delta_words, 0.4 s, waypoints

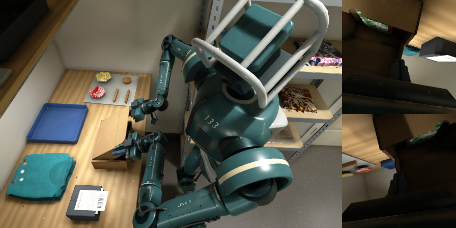R -193 821 661, -88 48 2, -5 -6 -100, 2. L -191 821 456, -87 50 1, 2 6 -100, 2. Base. Camera 961, 4 77 64, 100 -5 0

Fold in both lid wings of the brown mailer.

R right 14 down 38 tipaway 1 cw 1 tipleft 16 close 2 L right 16 down 36 away 2 tipaway 1 tipleft 17 close 2 B500499500
